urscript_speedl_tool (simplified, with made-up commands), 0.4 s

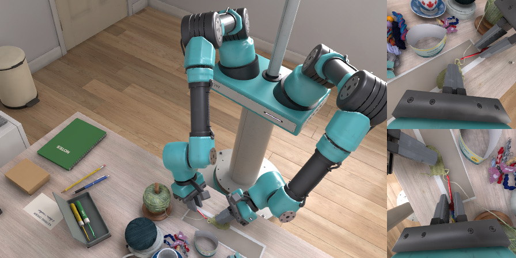R 64 976 608, 30 91 -29, -71 1 -71, 13. L 149 986 563, -78 58 -25, -30 1 95, 0. Camera 1012, 4 72 69, 100 -6 0

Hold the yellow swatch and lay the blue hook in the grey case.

right: speedl(in_tool([-0.010, -0.006, -0.025, -0.04, -0.06, 0.06]), a=5)
right: rq_move(254)
left: speedl(in_tool([0.000, 0.000, 0.000, 0.00, 0.00, 0.00]), a=5)
left: rq_move(255)
